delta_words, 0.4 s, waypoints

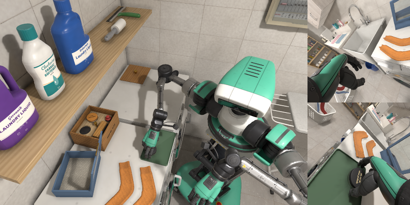R -13 1016 652, -12 99 4, -37 0 -93, 80, tips 15 -1 124, 24 94 125, 6 94 125, -10 41 66, -21 39 59. L 169 820 313, -8 100 -6, 77 10 63, 29, tips 15 -25 125, 23 -69 125, 6 -69 125, -10 -40 67, -21 -39 59. Base. Camera 1043, 0 70 71, 100 0 0

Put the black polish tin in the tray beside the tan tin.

R left 4 down 1 away 2 close 9t500505500i500495500m500495500r500500500l500500500 L right 0 close 1t500501500m500500500r500500499l500500500 B500500500
